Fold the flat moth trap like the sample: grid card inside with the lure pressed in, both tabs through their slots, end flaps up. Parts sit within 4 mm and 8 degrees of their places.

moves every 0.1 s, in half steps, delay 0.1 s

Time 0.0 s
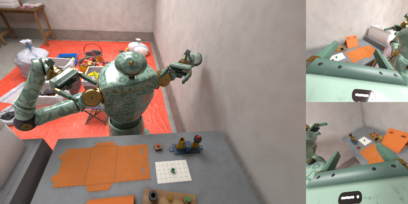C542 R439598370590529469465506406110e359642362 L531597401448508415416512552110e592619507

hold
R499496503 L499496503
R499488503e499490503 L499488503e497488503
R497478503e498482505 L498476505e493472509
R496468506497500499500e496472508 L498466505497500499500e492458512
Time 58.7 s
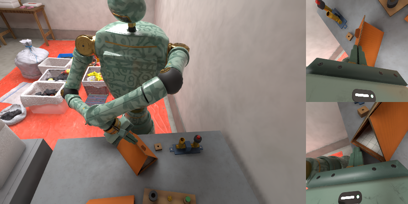C542 R481672366578562495494500400000e386644419 L492644341561579503435552445002e522570356

R518498480
R516506481
R513510484 L498504501
R509512490
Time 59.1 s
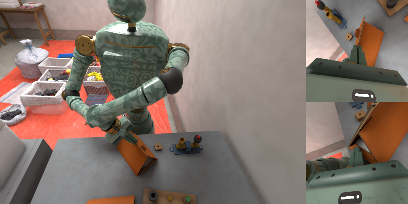C542 R484672362579562495494500400000e390645416 L492644340561579502434551445002e522570356

R504510494
hold
R501506497
hold
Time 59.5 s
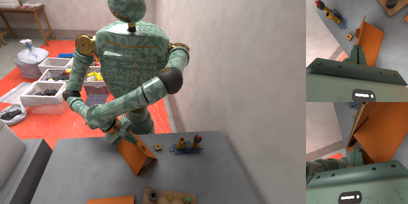C542 R484673362579561495494500400000e390645415 L492644340561579502434552445002e522570356

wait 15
R497502497
R482492498
R466478500
R453466505
R451462505e462484512
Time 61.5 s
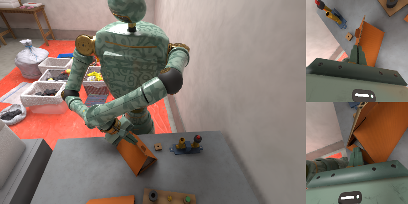C542 R480670362579561495493500400000e385642416 L492644340561580502435552445002e522570356

R459468505
R469478503
R484488502
hold
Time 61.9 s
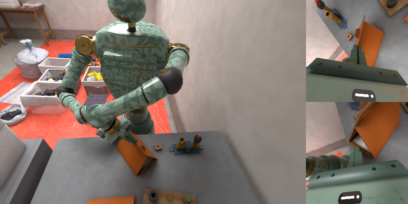C542 R472664362579562494493500400000e380640418 L492644340561580502435551445002e522570356

R500500500
hold
R498500501
R492500496
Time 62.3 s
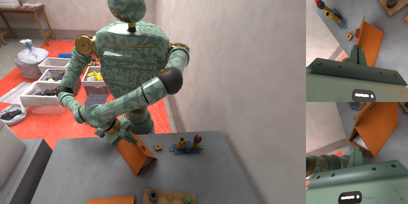C542 R472664362579561494493500400000e380640418 L492644340560580503435551445002e522570356

R480502492 L501502502
R465504485
R451506478 L501500502500500500524
R440504471501500502500
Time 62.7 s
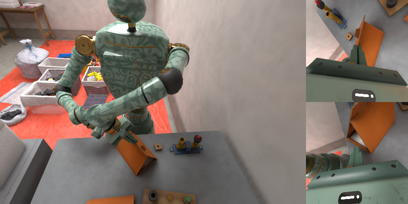C542 R465665359579561494493500400000e376638418 L492644341560580502434551445007e522570356

R434502467500500506540
R432494461500500513540 L500498500
R434486454500500517540 L496494501
R445482456501500519516 L490486502
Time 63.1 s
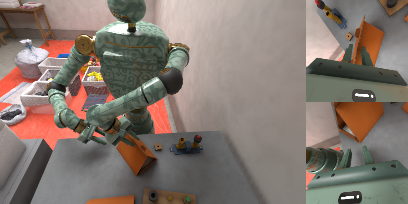C542 R451663351574567495493500400043e371631414 L492644341560580503434551445026e522570356

R456482463503500518500 L484476502
R475488477502500512500 L483464506499500503500
R490494489500500506500 L487456516496502508524
L505454530492506514500
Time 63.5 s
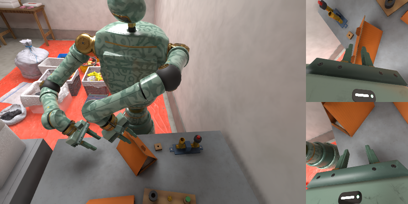C542 R444661346568574496493500400050e369626409 L488637342559581501433549445026e522565357

R501498502 L524456547488508519500
L538460556487508522500
L542464555487508522500
L534474545490506519500
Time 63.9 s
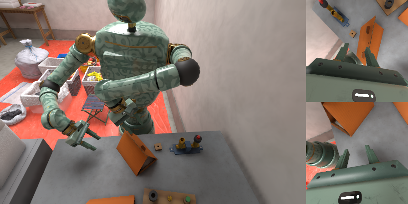C542 R444661346567574496493500400050e369626409 L495628352545589490423533445050e539558356

L522482530494504513500
L510492515498502505500
hold
hold
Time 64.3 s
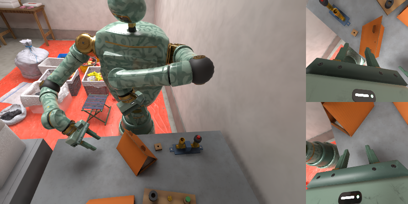C542 R444661346567574496493500400050e369626409 L498626356540591486420526446050e545557357

hold
hold
hold
hold
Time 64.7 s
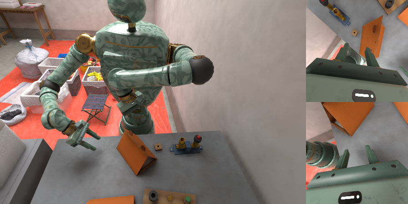C542 R444661346567574496493500400050e369626409 L498626356540591486420527446050e545557356

R501498502
hold
hold
hold
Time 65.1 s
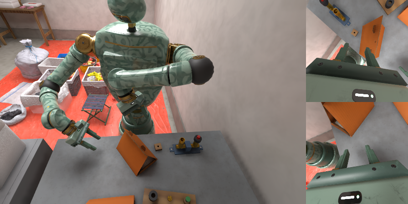C542 R444661346567574496493500400050e369626409 L498626356540591486420527446050e545557356

done
